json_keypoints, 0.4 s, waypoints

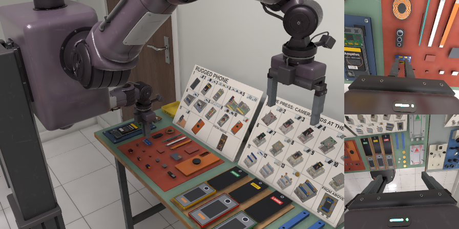R 426 -446 452, 0 0 -100, 0 -100 0, 110. L 428 279 47, -1 -1 -100, 1 -100 1, 15. Base. Camera -194 -896 838, 48 74 -47, 82 -57 -6
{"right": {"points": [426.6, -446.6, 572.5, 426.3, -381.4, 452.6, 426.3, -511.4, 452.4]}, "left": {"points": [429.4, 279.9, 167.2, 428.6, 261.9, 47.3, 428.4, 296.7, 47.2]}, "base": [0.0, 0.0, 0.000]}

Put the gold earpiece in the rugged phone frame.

{"right": {"points": [426.0, -446.4, 572.6, 425.8, -381.3, 452.6, 425.8, -511.3, 452.5]}, "left": {"points": [477.8, 385.0, 165.0, 477.5, 370.8, 45.1, 477.3, 398.8, 45.0]}, "base": [0.0, 0.2, 0.000]}
